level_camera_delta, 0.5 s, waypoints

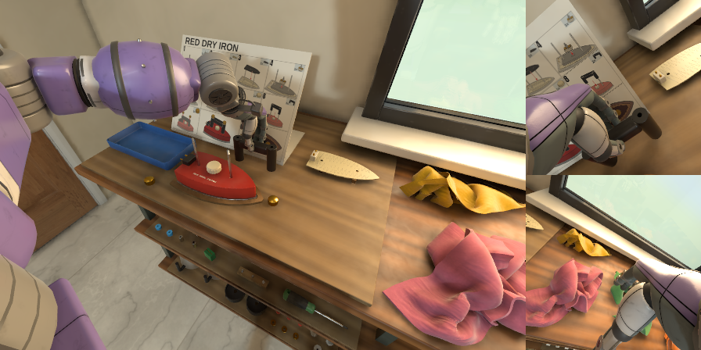R 382 239 49, 0 100 0, 65 0 76, 96, tips 15 -12 123, 21 106 124, 4 106 125, -13 107 122. L -22 357 502, -1 100 0, -46 0 -89, 20, tips 15 -30 124, 24 -64 125, 7 -64 126, -10 -42 56. Base. Head 41 43. Camera 457, 0 68 73, 100 0 0

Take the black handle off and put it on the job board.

R500500500 L500506500500501500485t501480493i499509498m499511496r500500500 B500500500 E500500
